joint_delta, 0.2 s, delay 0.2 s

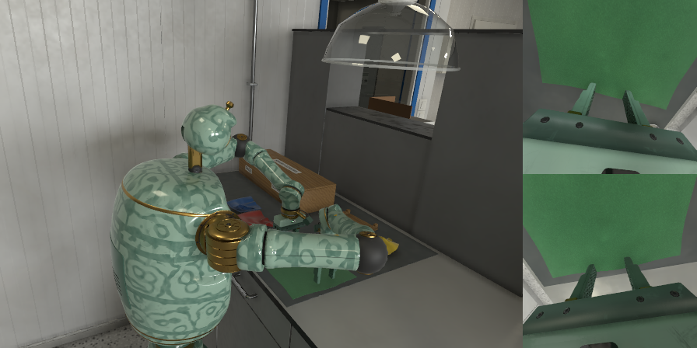R joints 101 38 -103 109 -119 94 -49, 452 -155 935, -1 -1 -100, 100 2 -1, 51. L joints 112 19 -117 102 -103 78 -32, 451 65 934, 0 0 -100, -100 -3 0, 50. Torso joints 317. Base. Camera -242 -913 1644, 47 81 -34, 87 -48 5

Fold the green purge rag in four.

R496500499500497496500500 L496501499500496495504502 B500500500
